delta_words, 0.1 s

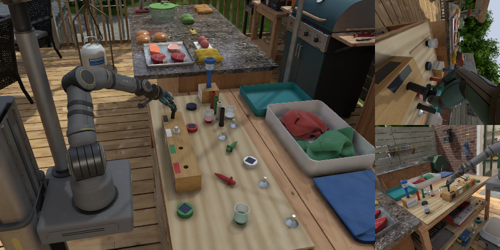R -64 713 1248, 66 75 -2, 8 -4 100, 5, tips 14 26 104, 14 50 105, 6 38 53. Base. Camera 872, 0 55 84, 100 0 0

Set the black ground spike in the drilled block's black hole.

R left 7 down 34 away 1 tipaway 0 close 5t501504499i500496498m500499501 B500500500
